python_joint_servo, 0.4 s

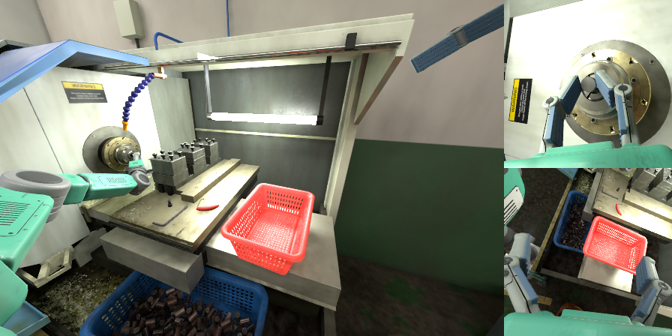R joints 148 25 62 79 1 -74 115, 421 -31 519, -18 74 -65, 95 29 7, 116. L joints 95 73 53 54 -25 53 53, 539 961 207, 50 82 27, 18 21 -96, 20. Torso joints 319. Base. Head 30 22. Camera 124 51 480, 80 46 -38, 50 -87 0
right.servo_j([2.578, 0.433, 1.078, 1.383, 0.014, -1.295, 2.014])
right.gripper.move(0.116)
left.servo_j([1.657, 1.267, 0.925, 0.944, -0.439, 0.924, 0.917])
left.gripper.move(0.020)
torso.move(0.319)
base.move(0.000, 0.000, 0.000)
head.move(0.523, 0.383)

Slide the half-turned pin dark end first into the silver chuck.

left.servo_j([1.639, 1.228, 0.929, 0.910, -0.364, 0.965, 0.870])
left.gripper.move(0.000)
